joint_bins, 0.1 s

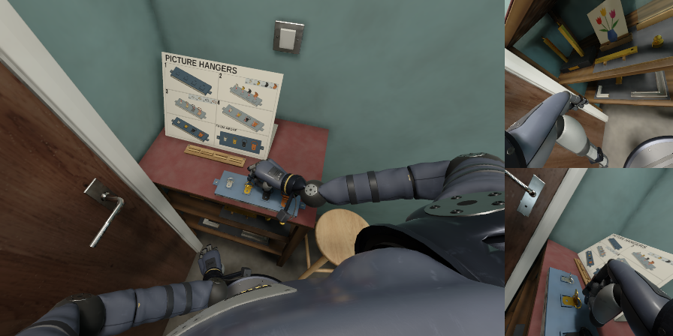R joints 26 60 -80 112 -60 -29 118, 446 -150 911, 44 34 -83, 74 38 55, 0, tips 21 44 81, 17 48 125, 6 44 74, -10 40 66, -22 38 60. L joints 27 14 -114 72 -16 -64 121, 291 45 641, 0 0 -100, -100 0 0, 96, tips 15 12 123, 21 -106 124, 4 -106 125, -13 -107 122, -28 -104 102. Torso joints 838. Base. Head -21 57. Camera 117 -25 1535, 50 -20 -84, -37 -93 0

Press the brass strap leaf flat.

128 128 128 128 129 128 128 0 128 128 128 128 128 128 128 128 128 128 128 128 128 128 128 128 128 128 128 128 128 128 255 128 128 128 128 128 128 128 128 128 128 128 128 128 128 128 128 128 128 128 128 128
